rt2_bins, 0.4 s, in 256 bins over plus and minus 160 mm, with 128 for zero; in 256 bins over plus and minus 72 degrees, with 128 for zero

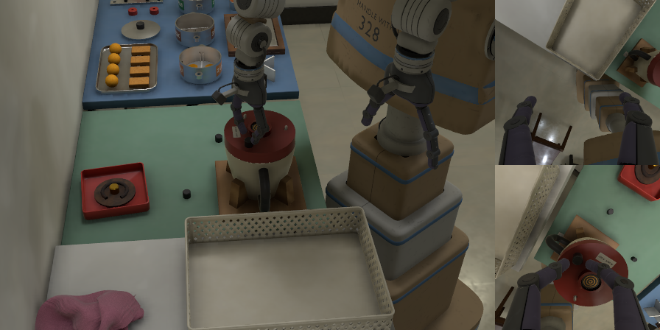R 384 -118 213, 0 0 -100, -5 -100 0, 24, tips 0 -20 146, 0 20 146. L 332 223 381, 0 0 -100, 0 -100 0, 126, tips 0 75 146, 0 -74 147. Base. Camera 1102 774 1103, -47 -59 -65, -78 63 0

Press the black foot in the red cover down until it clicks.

0 128 128 128 128 128 128 236 128 133 128 128 124 128 128 128 128 128 128 128 0 128 128 128 128 128 128 128 128 128
